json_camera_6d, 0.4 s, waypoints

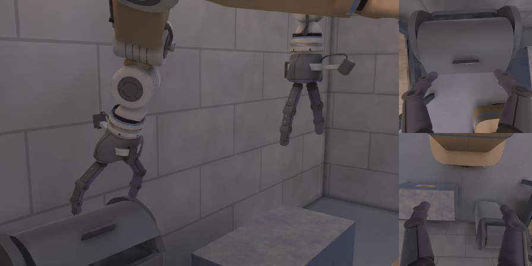R 198 -1 757, 0 99 17, -64 13 -76, 126, tips 0 -74 146, 0 74 147. L -171 121 729, -30 85 43, 68 -12 72, 104, tips 0 61 146, 0 -60 146. Camera 799, 0 -99 -17
{"right": {"position": [0.198, -0.001, 0.757], "rotation": [0.767, 0.104, -0.634, -0.642, 0.131, -0.755], "gripper": 0.126, "thumb": [0.000, -0.074, 0.146], "index": [0.000, 0.074, 0.147]}, "left": {"position": [-0.171, 0.121, 0.729], "rotation": [-0.671, -0.507, 0.542, 0.678, -0.123, 0.724], "gripper": 0.104, "thumb": [0.000, 0.061, 0.146], "index": [0.000, -0.060, 0.146]}}

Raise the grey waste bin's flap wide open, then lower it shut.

{"right": {"position": [0.198, -0.001, 0.757], "rotation": [0.767, 0.105, -0.633, -0.642, 0.130, -0.756], "gripper": 0.126, "thumb": [0.000, -0.074, 0.146], "index": [0.000, 0.074, 0.147]}, "left": {"position": [-0.172, 0.127, 0.732], "rotation": [-0.671, -0.507, 0.542, 0.678, -0.123, 0.724], "gripper": 0.094, "thumb": [0.000, 0.055, 0.146], "index": [0.000, -0.055, 0.146]}}
